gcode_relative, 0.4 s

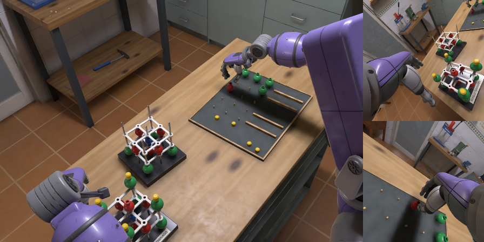R 481 -637 89, 4 -2 -100, 93 -36 4, 25, tips 14 27 124, 23 67 125, 7 67 125, -10 40 66. L 645 132 277, 0 0 -100, -62 79 0, 96, tips 15 12 123, 21 -106 124, 4 -106 125, -13 -107 122. Base. Camera 246 419 978, 28 -63 -73, -93 -35 -6

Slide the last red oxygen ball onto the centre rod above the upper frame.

T1 G91 G1 X-1.0 Y-0.1 Z-25.2 A0.0 B0.0 C0.0 S24.8
